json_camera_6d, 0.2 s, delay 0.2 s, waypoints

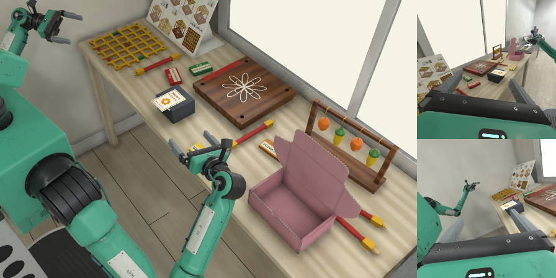R -56 1 1187, -53 -59 62, 83 -21 52, 110. L -522 -423 1547, 97 22 -10, -24 88 -41, 110. Base. Camera 1894, 0 -67 -75
{"right": {"position": [-0.056, 0.001, 1.187], "rotation": [0.175, -0.784, -0.595, 0.832, -0.205, 0.515], "gripper": 0.110}, "left": {"position": [-0.522, -0.423, 1.547], "rotation": [0.000, -0.428, -0.904, -0.244, 0.877, -0.415], "gripper": 0.110}, "base": [0.000, 0.000, 0.000]}

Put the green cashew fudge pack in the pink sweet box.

{"right": {"position": [-0.056, 0.001, 1.187], "rotation": [0.175, -0.784, -0.595, 0.832, -0.205, 0.515], "gripper": 0.110}, "left": {"position": [-0.522, -0.423, 1.547], "rotation": [0.000, -0.428, -0.904, -0.244, 0.877, -0.415], "gripper": 0.110}, "base": [0.004, -0.035, -0.021]}
